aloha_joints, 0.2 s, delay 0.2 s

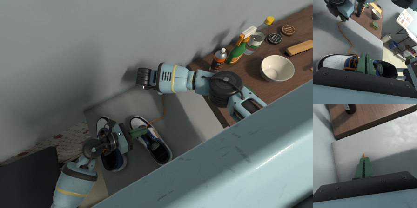R joints 98 14 -91 52 -118 108 146, 589 -246 35, -17 -55 -82, -95 30 -1, 3. L joints 86 36 -76 95 -59 51 -44, 466 2 115, -18 -86 -48, -95 2 32, 2. Torso joints 440. Base. Camera 307 -37 744, 33 -11 -94, -59 -80 -11
[1.498, 0.621, -1.332, 1.657, -1.032, 0.897, -0.763, 0.02, 1.719, 0.236, -1.585, 0.910, -2.059, 1.877, 2.548, 0.03, 0.440, 0.000, 0.000, 0.000]

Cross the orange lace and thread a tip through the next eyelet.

[1.497, 0.620, -1.333, 1.655, -1.033, 0.897, -0.764, 0.00, 1.803, 0.369, -1.633, 1.223, -2.020, 1.872, 2.486, 0.05, 0.440, 0.000, 0.000, 0.000]
